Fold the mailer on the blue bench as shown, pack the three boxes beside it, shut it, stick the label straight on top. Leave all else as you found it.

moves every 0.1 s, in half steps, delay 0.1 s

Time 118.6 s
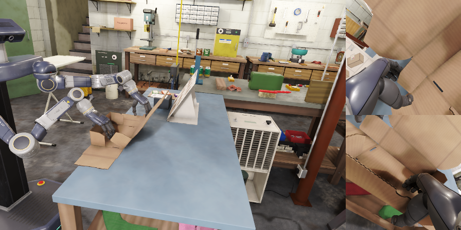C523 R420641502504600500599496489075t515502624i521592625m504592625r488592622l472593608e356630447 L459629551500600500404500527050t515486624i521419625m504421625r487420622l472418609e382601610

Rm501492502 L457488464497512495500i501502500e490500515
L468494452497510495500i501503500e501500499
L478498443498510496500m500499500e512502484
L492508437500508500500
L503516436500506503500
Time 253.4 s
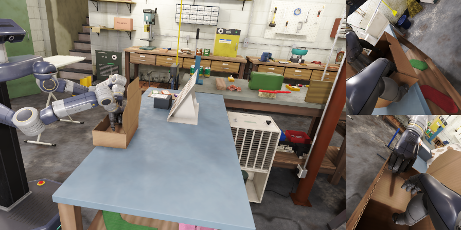C523 R437628512505600508523491597065t515507624i521586625m504587625r487587621l472589609e365601450 L427637543519598494512504599003t516460622i521441624m504441624r488440620l472441609e372624614

R517464559514502499500
R512478559514500499500
R505492558513500498500
R499508537508502500500
R497522516
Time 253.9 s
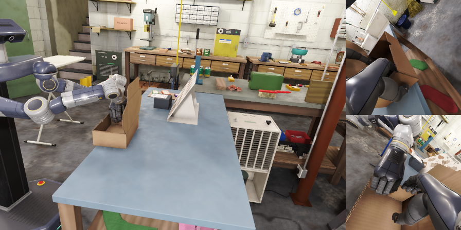C523 R441621529505598521523479595064t515507624i521586625m504586625r487587621l472589609e367596465 L427637543519598494512503599003t516460622i520441624m504441624r488440620l472441609e372624614

R496524504
R496520499 L497502497
R496522496 Lt501475488i500514494r499502499
R497524495
R497524495
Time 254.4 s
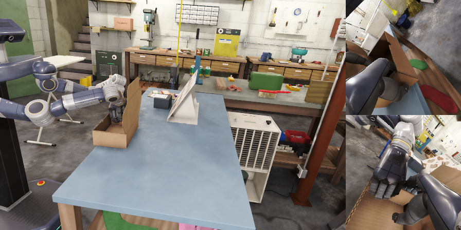C523 R441624532507597524524475594065t515507624i521586625m504587624r487587621l472589609e367600464 L427637543519598494512503599003t516460622i521441624m504442624r488441620l472441609e372624614

hold
Rm500498502
hold
Rm500498503 Lt501478490i499512495m501508497r501501500
Lt500484494i499509497m500506498r501500500l499500500
R497524495m500497503 Lt499488496i499507498m500505499
